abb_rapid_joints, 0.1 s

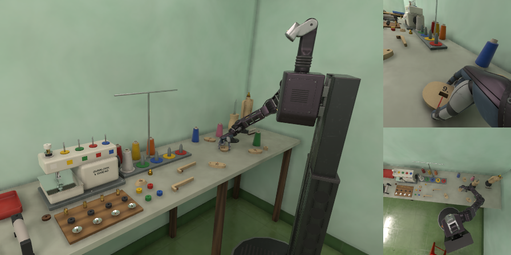R joints 21 57 -54 63 138 -35 -54, 431 -313 13, -10 50 -86, 97 23 2, 38, tips 13 0 105, 12 65 105, 5 37 54, -8 34 49, -18 34 44. Torso joints 762. Base. Camera 107 1169 625, 34 -89 -30, -93 -37 5
MoveAbsJ [21.3,57.0,-54.1,63.1,137.7,-34.9,-53.7], vmax, fine, tool0;
g_MoveTo 38.4;
Set_thumb [12.6,0.1,104.8];
Set_index [12.1,65.5,105.4];
Set_middle [5.4,36.8,53.9];
Set_ring [-8.4,34.3,48.9];
Set_little [-18.1,34.0,43.8];
Set_torso [762.1];
Set_base [0.0,0.0,0.0];

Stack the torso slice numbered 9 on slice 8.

MoveAbsJ [21.5,59.8,-54.6,67.2,137.2,-33.6,-50.7], vmax, fine, tool0;
g_MoveTo 23.3;
Set_thumb [12.5,13.9,105.9];
Set_index [14.5,51.1,102.5];
Set_middle [5.4,37.8,52.9];
Set_ring [-8.3,35.3,46.9];
Set_little [-18.1,35.0,42.8];
Set_base [0.0,0.1,0.0];
